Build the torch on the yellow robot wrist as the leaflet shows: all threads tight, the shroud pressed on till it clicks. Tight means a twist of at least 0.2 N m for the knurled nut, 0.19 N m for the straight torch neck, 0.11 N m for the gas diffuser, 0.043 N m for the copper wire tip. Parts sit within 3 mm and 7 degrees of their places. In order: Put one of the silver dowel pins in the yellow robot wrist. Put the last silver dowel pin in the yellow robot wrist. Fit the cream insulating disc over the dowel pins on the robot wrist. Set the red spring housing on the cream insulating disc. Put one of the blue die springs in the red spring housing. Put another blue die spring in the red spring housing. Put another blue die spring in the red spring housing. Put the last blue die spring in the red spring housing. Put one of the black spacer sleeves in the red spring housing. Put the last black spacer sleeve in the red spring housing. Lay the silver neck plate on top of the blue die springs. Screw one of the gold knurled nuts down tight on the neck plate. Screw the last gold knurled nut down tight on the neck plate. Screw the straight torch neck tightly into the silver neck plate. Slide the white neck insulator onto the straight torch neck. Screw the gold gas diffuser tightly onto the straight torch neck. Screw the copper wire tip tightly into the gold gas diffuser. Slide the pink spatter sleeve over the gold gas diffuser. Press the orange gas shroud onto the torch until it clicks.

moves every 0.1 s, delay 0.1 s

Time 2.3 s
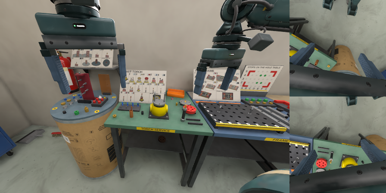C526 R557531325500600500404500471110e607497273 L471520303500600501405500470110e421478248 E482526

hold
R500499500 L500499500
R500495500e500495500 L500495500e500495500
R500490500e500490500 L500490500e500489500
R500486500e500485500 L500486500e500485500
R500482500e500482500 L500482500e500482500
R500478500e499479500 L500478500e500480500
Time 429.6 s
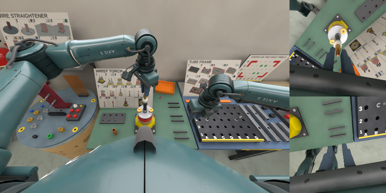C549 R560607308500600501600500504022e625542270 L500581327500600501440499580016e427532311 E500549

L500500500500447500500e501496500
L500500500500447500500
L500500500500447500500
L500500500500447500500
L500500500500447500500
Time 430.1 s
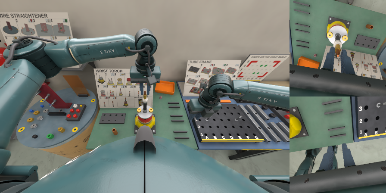C549 R560607308500600501600500504022e625542270 L500581327499600500400499492016e427531311 E500549

L500500500500447500500
L500500500500447500500
L500500500500446500500
L500500500500446500500
L500500500500447500500
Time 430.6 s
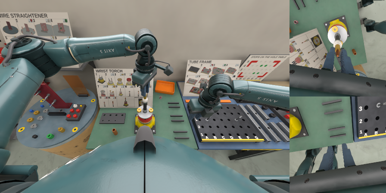C549 R560607308500600501600500504022e625542270 L500581327500600500455500411016e427530311 E500549

L500500500500448500500
L500500500500447501500
L500500500500447501500e499492499
L500500500500447500500
L500500500500447500500
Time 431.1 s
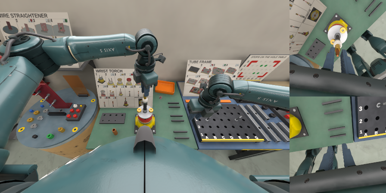C549 R560607308500600501600500504022e625542270 L500581327499600500552500415016e427528311 E500549

L500500500500447500500
L500500500501447501500
L500500500500447501500
L500500500500447500500
L500500500500447500500
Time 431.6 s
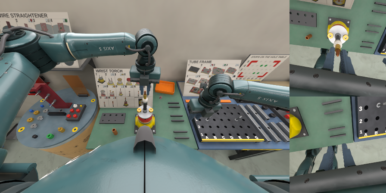C549 R560607308500600501600500504022e625542270 L500581327499600500600501500016e427526311 E500549

L500500500500447500500
L500500500500447500500
L500500500500447501500
L500500500500446501500
L500500500500459500500
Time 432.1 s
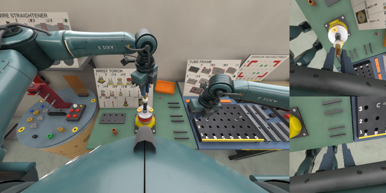C549 R560607308500600501600500504022e625542270 L500581327499600500553500585016e427524311 E500549

L500500499500481500500
L500500500500495500500
L500500500
L500500500500500500484
hold
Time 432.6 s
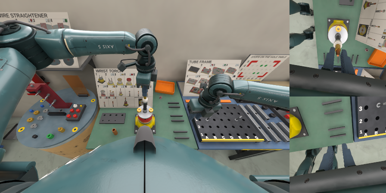C549 R560607308500600501600500504022e625542270 L500581327499600500517500599016e427523310 E500549

hold
hold
hold
hold
L500500500500513500500
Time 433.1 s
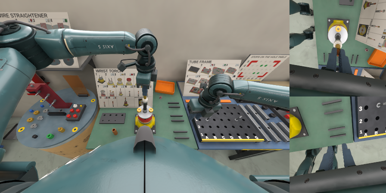C549 R560607308500600501600500504022e625542270 L500581327499600500517500599007e427523310 E500549

L500500500500534500500
L500500500500548500500
L500500500500552500500
L500500500500553500500
L500500500500553500500
